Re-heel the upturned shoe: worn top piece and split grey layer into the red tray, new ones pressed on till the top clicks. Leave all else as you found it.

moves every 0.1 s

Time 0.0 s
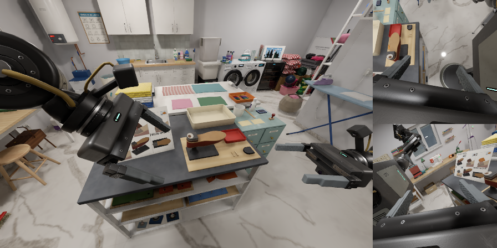C537 R565571300401507512513521597110e644605238 L486554293564575514497520402110e382515299

hold
B505500503
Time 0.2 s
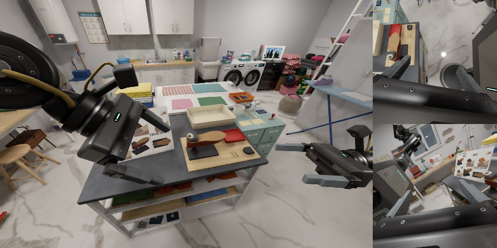C537 R565571300401507512513521597110e644605238 L486554293564575514497520402110e382515299

B518500512
B533501523
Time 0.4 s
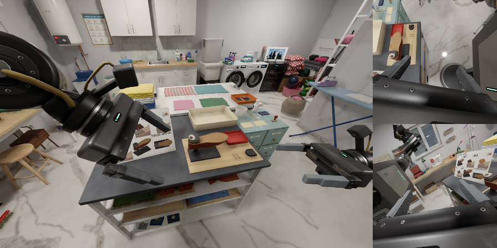C537 R565571300401507512514521597110e644606238 L486554294564575514497521402110e383515300

R498502508 L498502508 B545501531
B550502534
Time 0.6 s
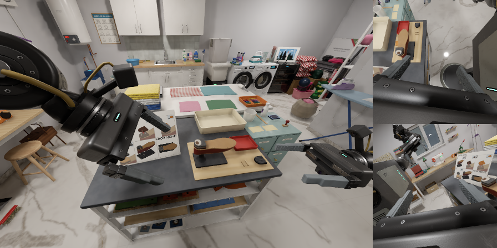C537 R565571300401507512514521597110e644606234 L486554293564575514497520402110e383515297

B549502533
B541501527
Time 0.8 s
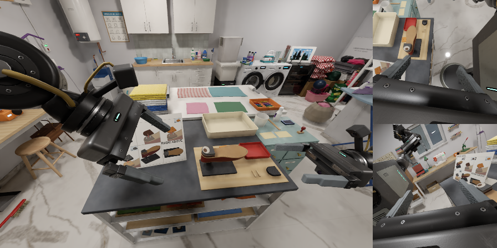C537 R565571300401507512513522597110e644605233 L486554293564575513497520402110e383515295

B528500517
R502498492 B512500509
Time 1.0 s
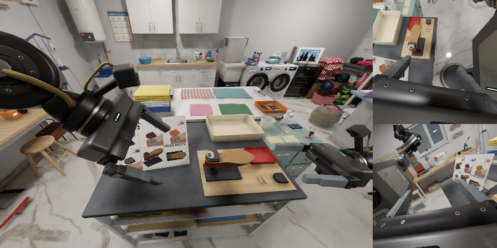C537 R565571300401507512513522597110e645605236 L486554293565575513497520402110e383515297

hold
hold
